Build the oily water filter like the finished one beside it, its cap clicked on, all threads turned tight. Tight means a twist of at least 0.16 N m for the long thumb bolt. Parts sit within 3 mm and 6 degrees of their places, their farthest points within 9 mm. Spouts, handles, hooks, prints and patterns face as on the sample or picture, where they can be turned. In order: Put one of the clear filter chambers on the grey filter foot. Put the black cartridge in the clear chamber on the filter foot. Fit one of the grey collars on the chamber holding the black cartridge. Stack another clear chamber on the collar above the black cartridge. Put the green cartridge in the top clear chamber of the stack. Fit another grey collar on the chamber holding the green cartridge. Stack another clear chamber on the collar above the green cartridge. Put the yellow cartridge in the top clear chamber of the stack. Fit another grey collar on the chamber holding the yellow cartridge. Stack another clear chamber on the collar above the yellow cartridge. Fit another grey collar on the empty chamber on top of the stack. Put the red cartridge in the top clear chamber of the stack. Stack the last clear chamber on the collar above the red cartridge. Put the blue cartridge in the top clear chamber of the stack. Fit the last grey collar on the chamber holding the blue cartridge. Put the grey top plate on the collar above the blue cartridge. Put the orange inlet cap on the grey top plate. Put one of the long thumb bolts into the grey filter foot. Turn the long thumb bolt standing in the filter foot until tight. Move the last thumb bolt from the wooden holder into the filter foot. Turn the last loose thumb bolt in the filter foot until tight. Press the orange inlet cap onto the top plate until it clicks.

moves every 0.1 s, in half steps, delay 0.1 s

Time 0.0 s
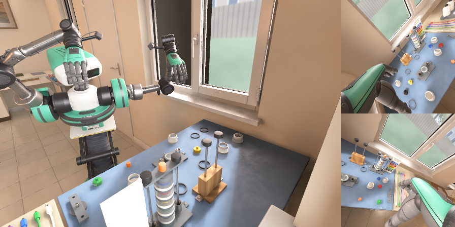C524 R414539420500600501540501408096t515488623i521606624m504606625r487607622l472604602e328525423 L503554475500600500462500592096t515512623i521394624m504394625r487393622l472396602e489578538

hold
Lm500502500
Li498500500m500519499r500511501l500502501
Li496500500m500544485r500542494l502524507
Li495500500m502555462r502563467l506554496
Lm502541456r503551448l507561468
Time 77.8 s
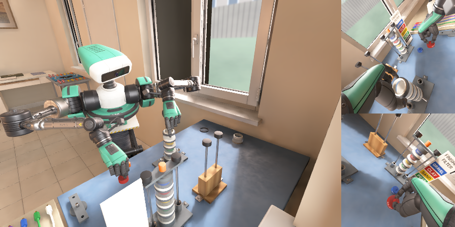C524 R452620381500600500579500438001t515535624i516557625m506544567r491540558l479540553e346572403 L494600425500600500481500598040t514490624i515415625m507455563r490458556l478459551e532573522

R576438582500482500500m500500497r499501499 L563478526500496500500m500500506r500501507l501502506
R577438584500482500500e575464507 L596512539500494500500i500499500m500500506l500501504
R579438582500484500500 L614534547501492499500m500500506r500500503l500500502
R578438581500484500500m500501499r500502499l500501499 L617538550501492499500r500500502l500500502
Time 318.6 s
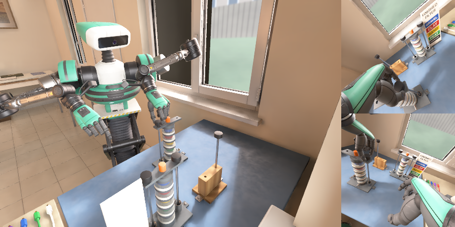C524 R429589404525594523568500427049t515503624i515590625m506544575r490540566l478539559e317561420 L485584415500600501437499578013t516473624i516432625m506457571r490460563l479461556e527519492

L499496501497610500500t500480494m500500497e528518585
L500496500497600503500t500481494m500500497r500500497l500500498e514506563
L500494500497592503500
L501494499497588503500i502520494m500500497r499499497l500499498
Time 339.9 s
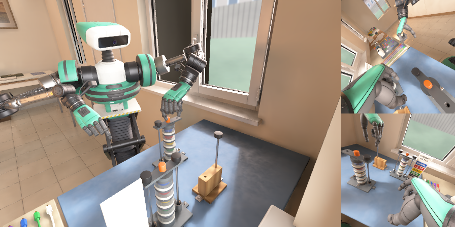C524 R429589404525594522568499427049t515503624i515590625m506544575r490540566l478539559e317561420 L503572406499600500580500559028t516483625i515424625m506456573r490459564l479461558e532524500

L606506447500434497500r500500501
L605504446500434497500
L600506447499438499500
L592506452499444499500
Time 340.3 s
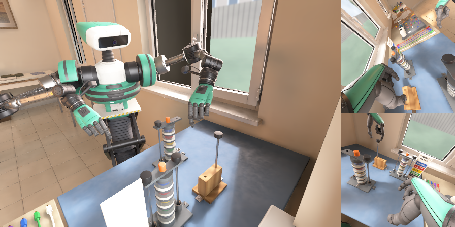C524 R429589404525594522568499427049t515503624i515590625m506544575r490540566l478539559e317561420 L525573395499600501544500590028t515483625i515424625m506456574r490460566l478461559e530523498

L566508465499458499500
L539508478500474497500
L516506491500488497500
L506502497
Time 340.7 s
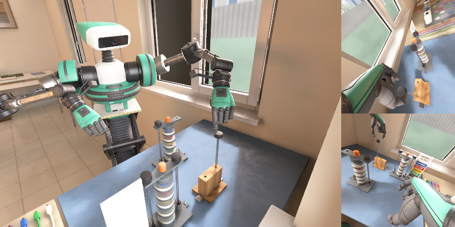C524 R429589404525594522568500427049t515503624i515590625m506544575r490540566l478539559e317561420 L540575388499600500515500599028t515483625i515424625m506456574r490460566l478461560e528522492

hold
hold
hold
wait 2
L507516502500506500500
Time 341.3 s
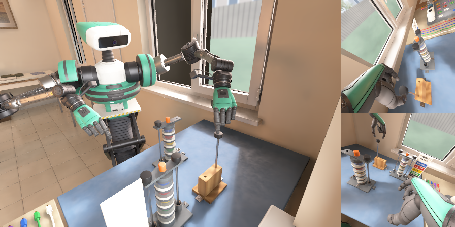C524 R429589404525594523568500427049t515503624i515590625m506544575r490540566l478539559e317561420 L540575387500600500513500599028t515483625i515424625m506456574r490460566l478461560e528522492

L512534505500510500500
L512542505500508500500
L506532500t500497500i500503500
L500518500t500491500i500508500
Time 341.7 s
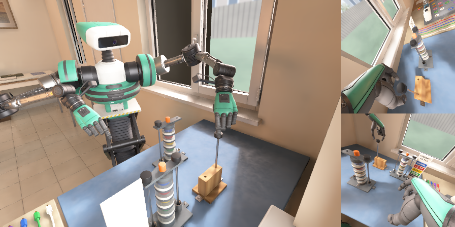C524 R429589404525594523568500427049t515503624i515590625m506544575r490540566l478539559e317561420 L542581388500600500518500598028t515483625i515424625m506456574r490460566l478461560e529525491

Lt500488500i500512500
L500498503500498500500t499489500i500512500
L501498501t500496499i500505499m500500499
L500500500500498500500t501488496i502512496m500500497r500500497l501500498
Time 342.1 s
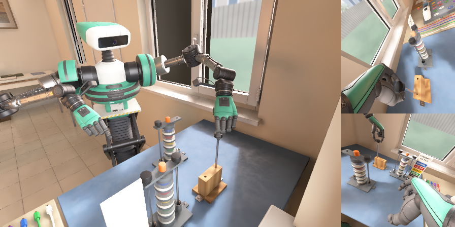C524 R429589404525594523568499427049t515503624i515590625m506544575r490540566l478539559e317561420 L542583388500600500518500598016t515475625i515432626m506456574r490460566l478461560e529526491

L500500500500498500500t502480493i503519493
Lt502479493m500500497r500500497l501500497
Lt502478493i503520493m500500497r500500497l501500497
Lt502479494m500500497
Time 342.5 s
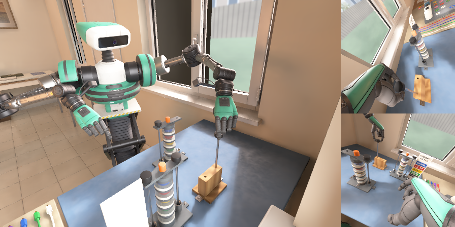C524 R429589404525594523568500427049t515503624i515590625m506544575r490540566l478539559e317561420 L543583388500600500517500599014t515473624i515433625m506456571r490460563l479461557e529526491

Li503521493m500500497r500500497l500500498
Lm500500497r500500497l500500498
hold
Lm500500497r500499497l500499498
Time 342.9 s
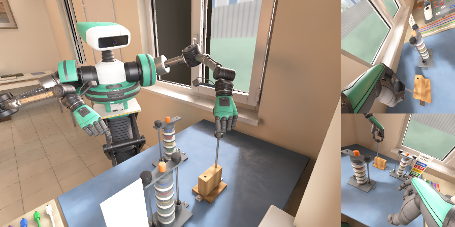C524 R429589404525594523568500427049t515503624i515590625m506544575r490540566l478539559e317561420 L542583388500600500517500599014t515474624i515433625m506456567r490460560l479461554e529526491

L500496500
Lm500500497l500499498
hold
Lm500499498r500499499l500499499
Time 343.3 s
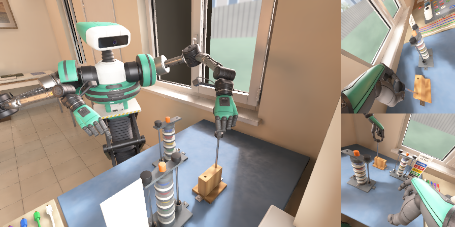C524 R429589404525594523568500427049t515503624i515590625m506544575r490540566l478539559e317561420 L543583388500600500517500599014t515474624i515433625m506456564r490459557l478460552e529526491

hold
L500492500
L500480500r499498499l500499500
L500450500
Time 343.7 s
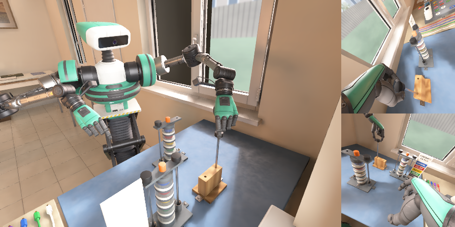C524 R429589404525594523568500427049t515503624i515590625m506544575r490540566l478539559e317561420 L543582388500600500517500599014t515474624i515433625m506455562r490458556l478459551e529526491

L500412500
L499384501
L494374505500502500500
L484378518500508500500
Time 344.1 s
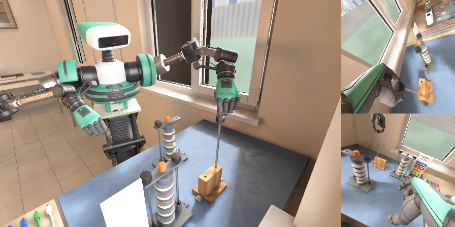C524 R429589404525594523568500427049t515503624i515590625m506544575r490540566l478539559e317561420 L542564388500600500517500599014t515474624i515433625m506455562r490457556l478458551e527521492

L468386537500516500500
L452404560500524500500
L439426579500532500500
L429446591501538501500
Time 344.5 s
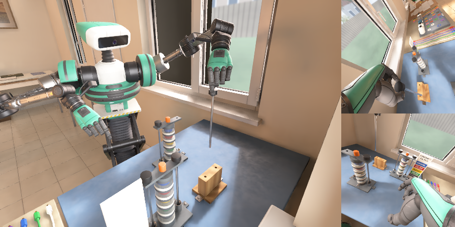C524 R429589403525594523568500427049t515503624i515590625m506544575r490540566l478539559e317561420 L535542397500600499529501596014t515474624i515433625m506455562r490457556l478458551e526513497

L424454595501540501500
L423458594501540501500
L423458594501540501500
L424460592501540501500
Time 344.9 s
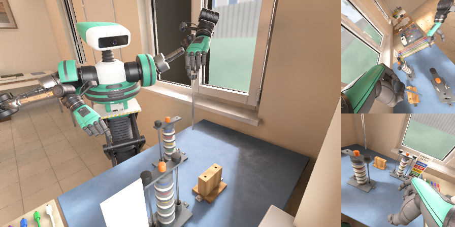C524 R429589404525594523568500427049t515503624i515590625m506544575r490540566l478539559e317561420 L519533416500600499555501584014t515474624i515433625m506455562r490457556l478458551e529513511

L427460590503538500500
L439468576503532500500
L456480553501524501500
L476492527503514503500
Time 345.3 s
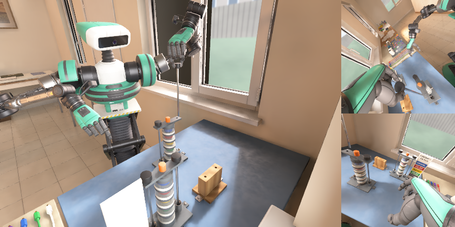C524 R429589404525594523568500427049t515503624i515590625m506544575r490540566l478539559e317561420 L506525433501600499573500568014t515474624i515433625m506455562r490457556l478458551e530514520

L491498511
hold
L500500500
hold
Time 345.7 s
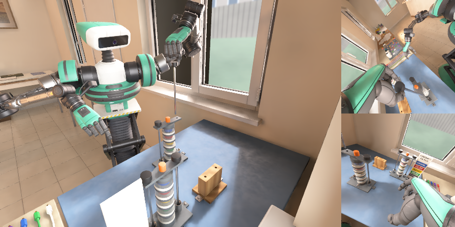C524 R429589403525594523568500427049t515503624i515590625m506544575r490540566l478539559e317561420 L504525435500600500576500565014t515474624i515433625m506455562r490457556l478458551e530515521

hold
hold
hold
L500502500
L501504501
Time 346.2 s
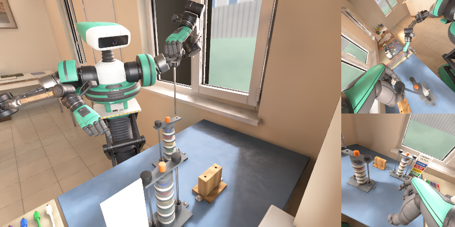C524 R429589404525594523568500427049t515503624i515590625m506544575r490540566l478539559e317561420 L504525435500600500576500565014t515474624i515433625m506455562r490457556l478458551e530515521

L503506500499500499500
L504508499
L503508500
L503506500
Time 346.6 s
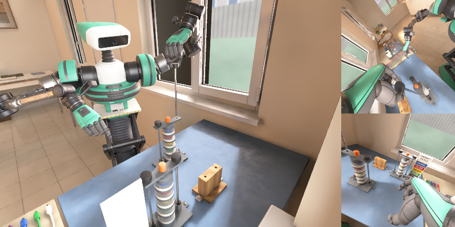C524 R429589404525594523568500427049t515503624i515590625m506544575r490540566l478539559e317561420 L505527435500600500576500565014t515474624i515433625m506455562r490457556l478458551e531516522

hold
hold
hold
hold
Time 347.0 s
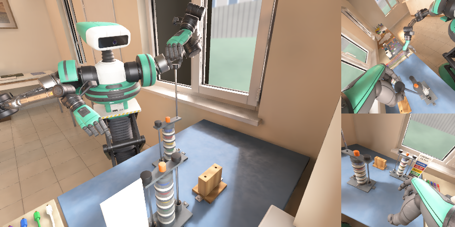C524 R429589404525594523568500427049t515503624i515590625m506544575r490540566l478539559e317561420 L505527435500600500576500565014t515474624i515433625m506455562r490457556l478458551e531516522

hold
hold
hold
L499502501
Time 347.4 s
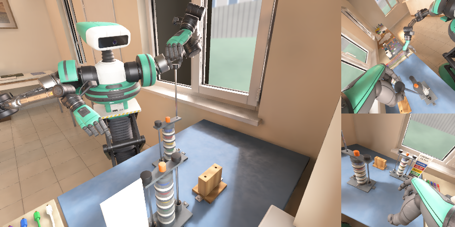C524 R429589404525594523568500427049t515503624i515590625m506544575r490540566l478539559e317561420 L505527435500600500576500565014t515474624i515433625m506455562r490457556l478458551e531516522

L499504501
L500506500500500497500
L499506499
L499506499
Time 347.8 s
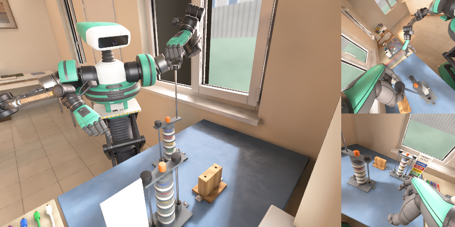C524 R429589404525594523568500427049t515503624i515590625m506544575r490540566l478539559e317561420 L505528435501600500576499565014t515474624i515433625m506455562r490457556l478458551e531516522

L500508500
L501508501
L501508501
hold
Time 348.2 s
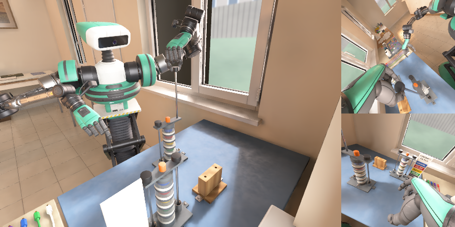C524 R429589404525594523568500427049t515503624i515590625m506544575r490540566l478539559e317561420 L505530435502600500576499565014t515474624i515433625m506455562r490457556l478458551e531517522

hold
hold
L499510501
L499526501
L500554500
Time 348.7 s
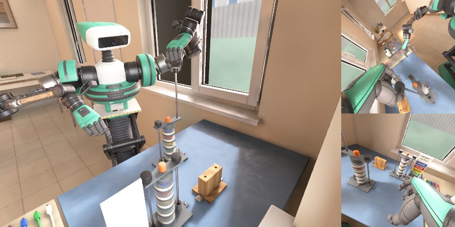C524 R429589404525594523568500427049t515503624i515590625m506544575r490540566l478539559e317561420 L505531435502600500576499565014t515474624i515433625m506455562r490457556l478458551e532518523

L500576500
L501592501
L500596503
L500598503
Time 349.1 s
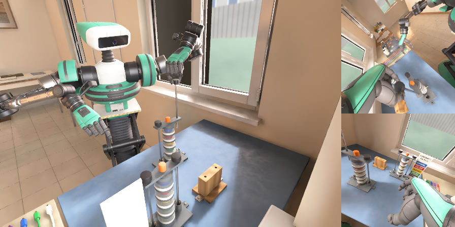C524 R429589404525594523568500427049t515503624i515590625m506544575r490540566l478539559e317561420 L505546435502600500576499565014t515474624i515433625m506455562r490457556l478458551e534524526

L499596501
L499586501
L499572501
L500554503
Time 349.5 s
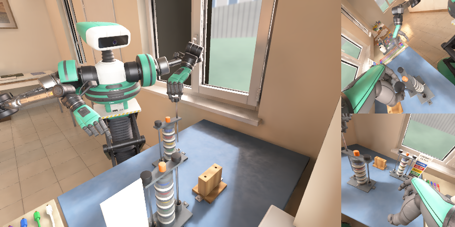C524 R429589404525594523568500427049t515503624i515590625m506544575r490540566l478539559e317561420 L505564435502600500576499565014t515474624i515433625m506455562r490457556l478458551e535531529

L501536501
L500518500
hold
hold
